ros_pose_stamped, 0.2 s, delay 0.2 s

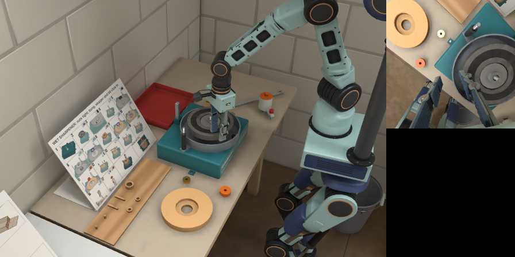R 404 119 971, 1 1 -100, 75 -66 0, 45. Base. Camera 90 1328 2032, 25 -72 -64, -95 -33 1
pose: {position: {x: 0.4042, y: 0.1191, z: 0.9713}, orientation: {x: -0.911, y: -0.413, z: -0.004, w: 0.001}}
gripper: {position: 0.0446}
base: {forward: 0.0000, left: 0.0000, turn_left: 0.000}

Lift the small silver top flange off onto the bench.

pose: {position: {x: 0.4560, y: 0.0300, z: 0.9958}, orientation: {x: -0.966, y: -0.258, z: -0.005, w: -0.005}}
